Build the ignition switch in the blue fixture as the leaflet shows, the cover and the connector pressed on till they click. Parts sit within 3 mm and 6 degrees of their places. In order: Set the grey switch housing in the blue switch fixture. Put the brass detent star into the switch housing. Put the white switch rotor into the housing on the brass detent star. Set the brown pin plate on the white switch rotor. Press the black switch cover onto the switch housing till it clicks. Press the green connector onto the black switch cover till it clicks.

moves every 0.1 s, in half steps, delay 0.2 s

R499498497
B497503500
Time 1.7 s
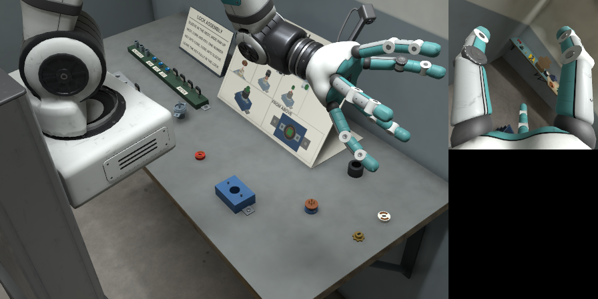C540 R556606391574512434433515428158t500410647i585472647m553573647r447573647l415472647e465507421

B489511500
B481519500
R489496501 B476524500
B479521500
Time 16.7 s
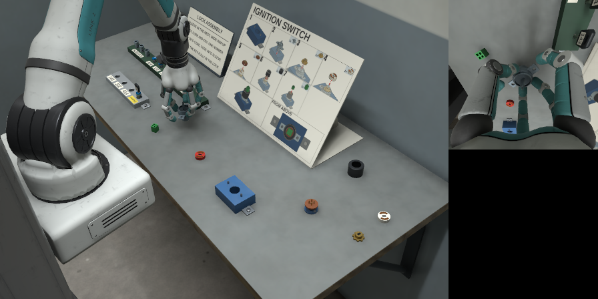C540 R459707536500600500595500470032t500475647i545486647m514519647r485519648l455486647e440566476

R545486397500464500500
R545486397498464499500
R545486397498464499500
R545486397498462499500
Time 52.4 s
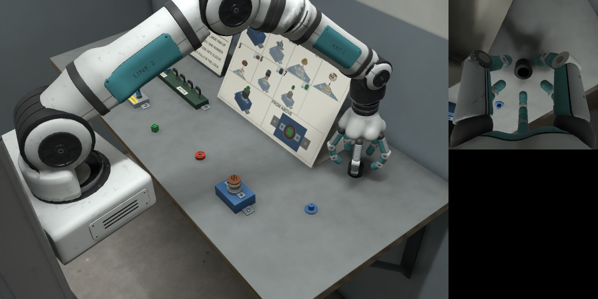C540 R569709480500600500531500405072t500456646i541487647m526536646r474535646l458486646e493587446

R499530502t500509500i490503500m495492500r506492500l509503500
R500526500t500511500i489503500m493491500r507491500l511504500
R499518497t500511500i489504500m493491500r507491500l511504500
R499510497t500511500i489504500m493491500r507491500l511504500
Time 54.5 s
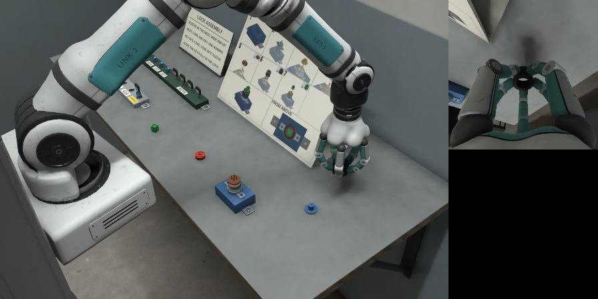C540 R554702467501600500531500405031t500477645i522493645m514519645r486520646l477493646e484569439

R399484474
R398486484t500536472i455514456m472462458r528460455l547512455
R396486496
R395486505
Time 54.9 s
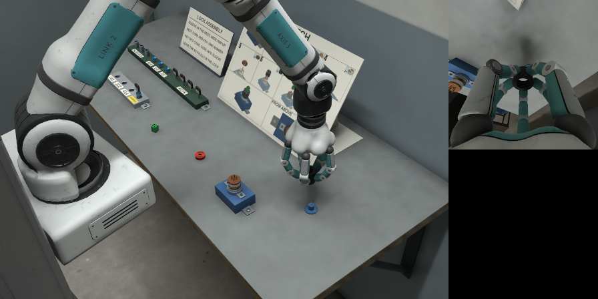C540 R533699459501600500531500405031t500477645i521493645m513519645r486520645l477493646e473557435

R397486512
R400488515
R409492514
R423496510
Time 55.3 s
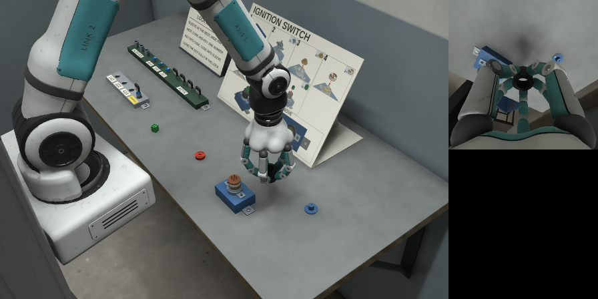C540 R511697460501600500531499405030t500477645i521493645m513519645r486520645l477493646e460549434

R447502505
R470506502
R487504502
hold
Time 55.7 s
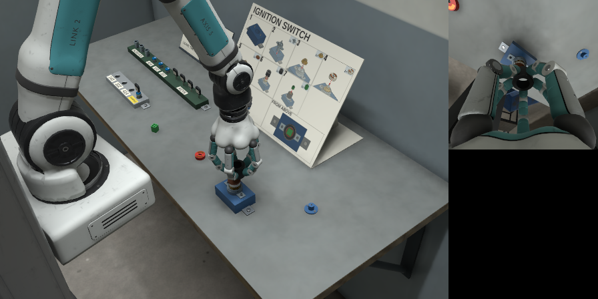C540 R494696462501600499531499405030t500477645i521493645m513519645r486520645l477493646e452545434

hold
hold
hold
R499500497
hold
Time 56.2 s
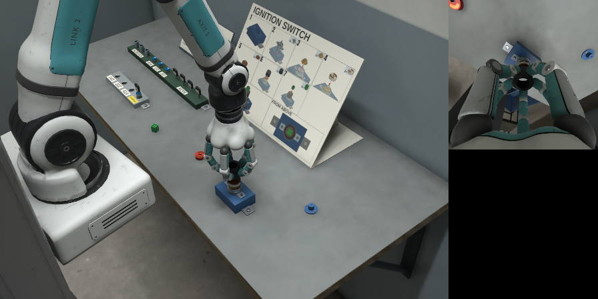C540 R492697463500600500531500405030t500477645i521493645m513519645r486520645l477493646e452545435

hold
Rl548511455
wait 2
R503502499501500503500
R505508497
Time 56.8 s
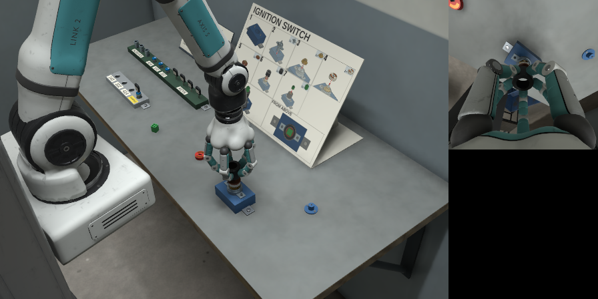C540 R492697463500600500531500405030t500477645i521493645m513519645r486519645l477493646e452545435

R503514497501500503500
R501516498
R499518497
R499520497
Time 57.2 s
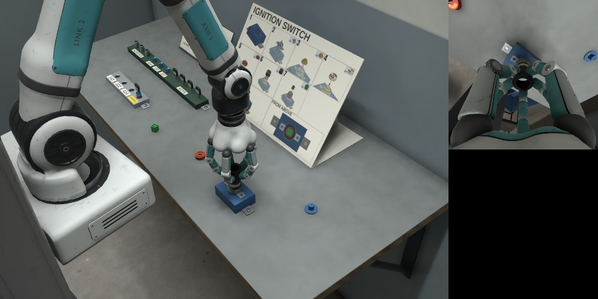C540 R493699463498600500531501405030t500477645i521493645m513519645r486519645l477493646e454546436

R501520498
R499522497
R499520497
R499518497
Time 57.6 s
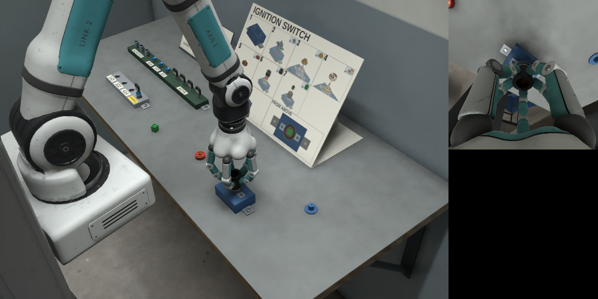C540 R493704462498600500531501405030t500477645i521493645m513519645r486519645l477493646e459549439

R500516500
R501516498
R499518497
R499524497i455514456m473462457l547515455
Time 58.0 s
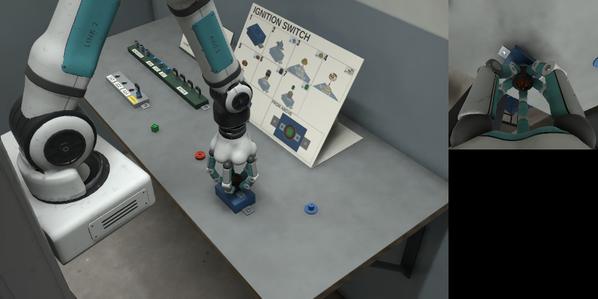C540 R493707463498600500531501405030t500477645i521494645m513519645r486519645l477493645e461551440

R499526497
R499530497
R499530497
R499528497
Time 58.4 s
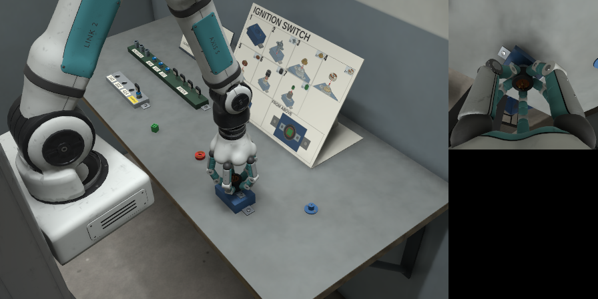C540 R493708463499600501531501405030t500478645i521494644m512519644r485519645l477494645e462551441

R499516497
R499504497
R499498497
R499492497
hold
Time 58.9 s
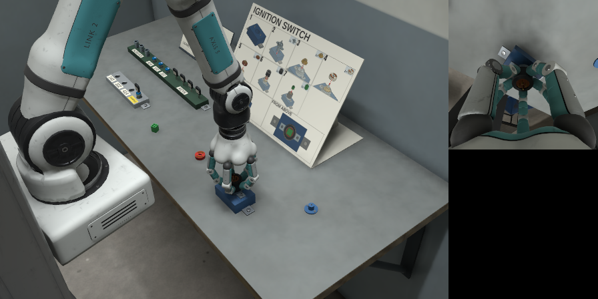C540 R493707463498600500531501405030t500477645i521494645m513519644r486519645l477494645e461551440

hold
Rt500534474i457514459m474463461r527462459l546513458
Rt500530480i461513468m477467469r525466468l541511467
Rt500526483i465511473m479471474r522469473l537510472
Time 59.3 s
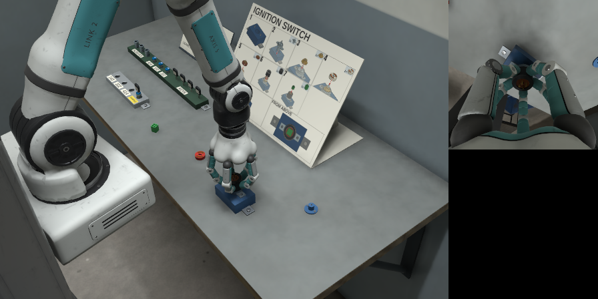C540 R493707463498600500531501405030t500477645i521493645m513519644r486519645l477494645e460551440

hold
Rt500521488i471509481m483476482r518475481l530508481
R499500497t500508497i489504495m494491495r507491495l511503495
R499502497t500501500i500501500m500500501r501500500l500501500
R499502497t500500499i500500499m500501500r500501500l500501500
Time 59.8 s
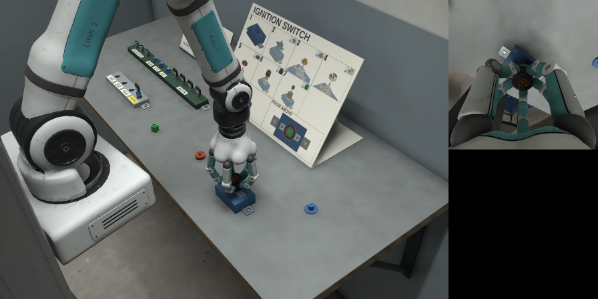C540 R493707463498600500531501405032t500476646i522493646m514519645r486520646l476493646e460551440

Rt500500499i500500499l500500499
Rt500500499i500500499m500500499r500500499l500500499
Rt500498499i502500499m501501499r499501499l498499499
Rt500494500i507498500m504505500r497505500l495498500
R501498498t500492501i508497501m505506501r496506501l494497501
R501484498t500495501i506498501m504505501r497504501l496498501
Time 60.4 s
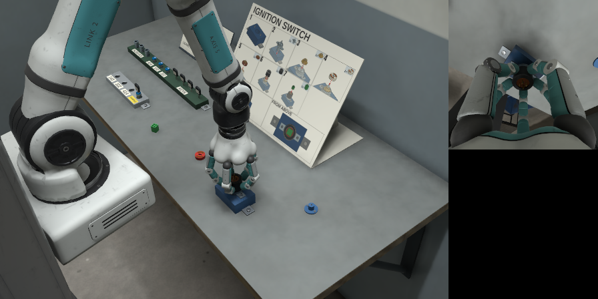C540 R493707463498600500531501405037t500473645i525492645m515521645r484522646l473492646e461551440

R497466501501500498500t500498501
R486446516504496495500
R475434536508492490500
R462450557511486487500
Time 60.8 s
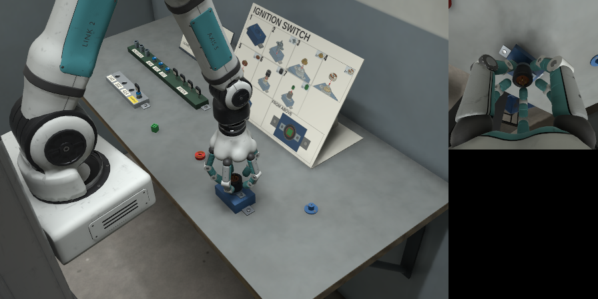C540 R493702463499600501532501405050t500467646i531490646m519527646r481527646l469490646e455547437

R453476571513482486500
R450498580516478484500
R449508582516476484500
R445514583517474487500
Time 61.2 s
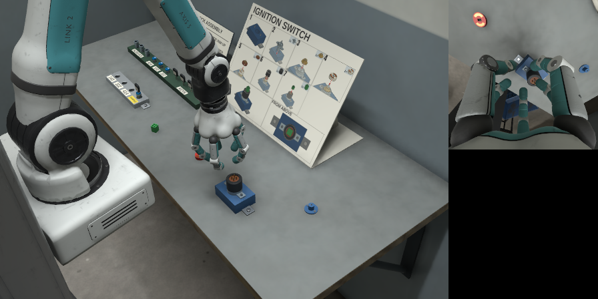C540 R486694474508599508540504409050t500467647i531490646m520527646r481527646l469490646e445543436

R441518581516472489500
R438518583511472493500
R436520584504472499500
R432520583494472504500
